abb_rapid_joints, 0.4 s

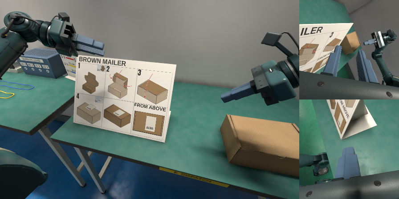R joints 67 36 -40 104 -83 87 -23, 463 -70 236, 8 70 -71, 100 -10 1, 0. L joints 47 75 -17 93 -43 74 -2, 468 329 325, 39 -87 -31, -53 -48 70, 30. Torso joints 260. Base. Head 20 37. Camera 112 30 452, 75 27 -60, 34 -94 0
T_ROB_R: MoveAbsJ [67.5,35.8,-39.9,103.6,-82.6,87.2,-22.9], vmax, fine, tool0;
T_ROB_R: g_MoveTo 0.0;
T_ROB_L: MoveAbsJ [46.9,74.8,-17.4,92.6,-43.4,73.7,-2.5], vmax, fine, tool0;
T_ROB_L: g_MoveTo 30.0;
Set_torso [260.1];
Set_base [0.0,0.0,0.0];
Set_head [20.0,37.0];

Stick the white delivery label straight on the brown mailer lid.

T_ROB_R: g_MoveTo 0.4;
T_ROB_L: MoveAbsJ [46.9,74.8,-17.4,92.5,-43.4,73.7,-2.5], vmax, fine, tool0;
Set_base [3.4,66.8,0.5];
